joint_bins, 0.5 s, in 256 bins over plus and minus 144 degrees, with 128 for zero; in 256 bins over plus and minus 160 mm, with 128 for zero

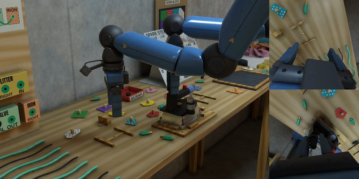R joints -49 37 59 0 -96 168, 454 212 157, 0 0 -100, 87 -49 0, 33. L joints 29 19 87 0 -105 -147, 488 442 142, 0 0 -100, -88 48 0, 94. Torso joints 845. Base. Camera -308 1007 536, 73 -60 -33, -64 -77 -2

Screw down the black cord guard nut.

128 128 128 128 128 113 91 128 128 128 128 128 128 254 128 128 128 128
